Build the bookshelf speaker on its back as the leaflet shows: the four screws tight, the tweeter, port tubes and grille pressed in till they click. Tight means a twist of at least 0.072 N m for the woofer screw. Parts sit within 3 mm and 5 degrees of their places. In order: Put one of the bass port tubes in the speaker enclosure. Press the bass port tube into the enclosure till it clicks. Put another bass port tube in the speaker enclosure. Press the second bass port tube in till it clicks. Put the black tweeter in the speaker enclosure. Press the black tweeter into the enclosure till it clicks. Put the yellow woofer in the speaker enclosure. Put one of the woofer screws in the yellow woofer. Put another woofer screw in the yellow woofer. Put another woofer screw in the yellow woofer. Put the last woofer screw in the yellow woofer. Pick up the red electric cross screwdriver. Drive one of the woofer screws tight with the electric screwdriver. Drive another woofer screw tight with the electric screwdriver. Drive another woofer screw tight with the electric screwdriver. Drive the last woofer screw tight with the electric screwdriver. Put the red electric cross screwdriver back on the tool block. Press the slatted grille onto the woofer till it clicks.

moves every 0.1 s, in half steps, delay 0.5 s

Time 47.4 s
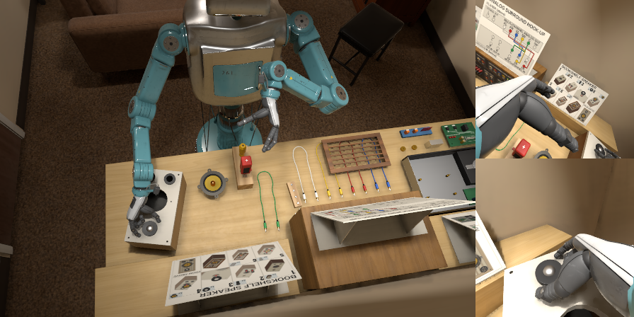C567 R425809313542574447422500438050t516502624i515591625m506544570e414781426 L521735375430542442430476567096t515512623i521394624m504394625e597748421

hold
hold
Rt500507500i500492500
Rt500511499i500488500
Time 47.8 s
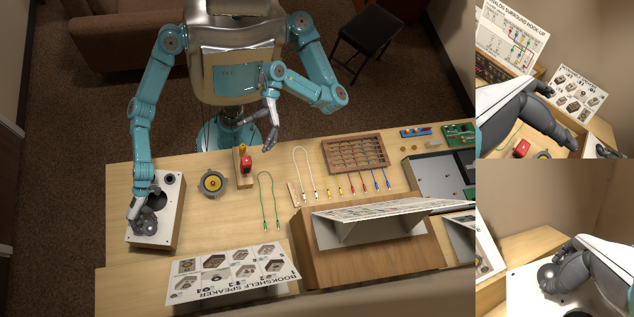C567 R425805313539578451422500438023t516520624i516571625m506544571e414779424 L521735375430542442430476567096t515512623i521394624m504394625e597748421

Ri500488500
Rt500510500i500488500
Rt500509500i500495500
Rt500509500i500495500
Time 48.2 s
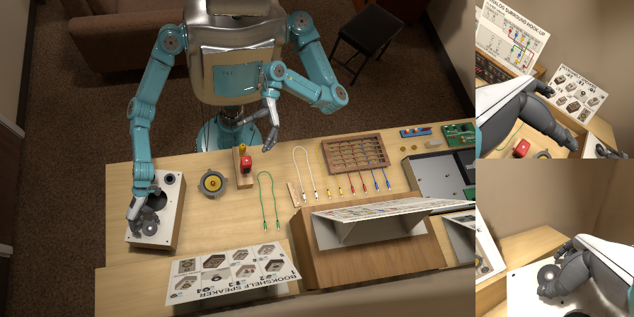C567 R425804313538579452422500438042t515508625i515586625m506544574e414779423 L521735375430542442430476567096t515512623i521394624m504394625e597748421

Rt500502499i500494499
Rt501514496i502480495m500500498
Rt500501500i500497500m500500501
Rt501511498i501491498m500500499
